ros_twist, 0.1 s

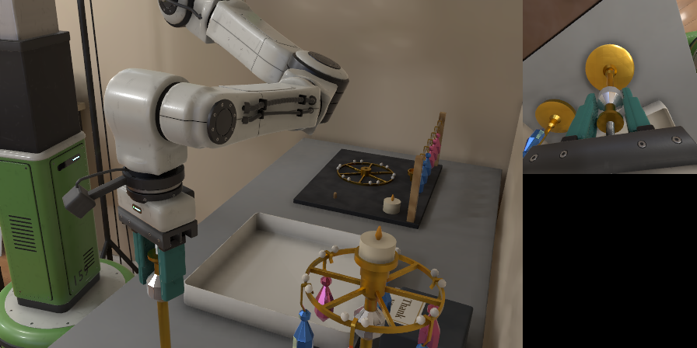R 493 -518 988, 0 0 -100, -87 50 0, 38. Base. Camera 759 -1019 1367, -24 89 -39, 96 27 1

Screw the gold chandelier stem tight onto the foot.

twist: {linear: {x: 0.000, y: 0.000, z: 0.000}, angular: {x: 0.00, y: 0.00, z: 0.00}}
gripper: {position: 0.030}
cmd_vel: {linear: {x: 0.000, y: 0.000}, angular: {z: 0.00}}
